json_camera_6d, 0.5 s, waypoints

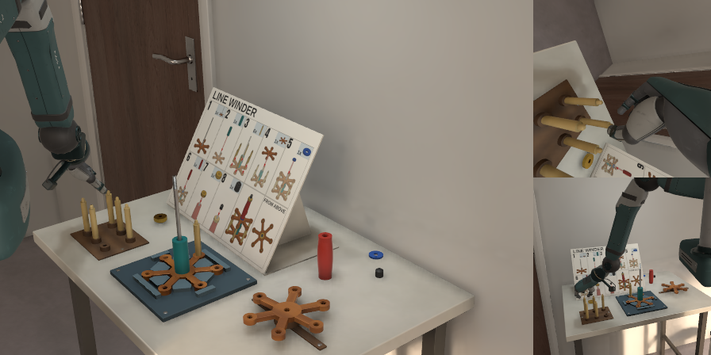R -372 18 1659, 49 60 63, -59 -31 75, 14, tips 16 26 124, 15 68 126, 7 43 74. Camera 1538, -3 -92 -40
{"arm": {"position": [-0.372, 0.018, 1.659], "rotation": [-0.645, 0.737, -0.202, -0.586, -0.308, 0.749], "gripper": 0.014, "thumb": [0.016, 0.026, 0.124], "index": [0.015, 0.068, 0.126], "middle": [0.007, 0.043, 0.074]}}

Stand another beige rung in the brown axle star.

{"arm": {"position": [-0.355, 0.038, 1.679], "rotation": [-0.655, 0.731, -0.191, -0.570, -0.312, 0.760], "gripper": 0.015, "thumb": [0.015, 0.026, 0.124], "index": [0.015, 0.068, 0.125], "middle": [0.006, 0.044, 0.074]}}
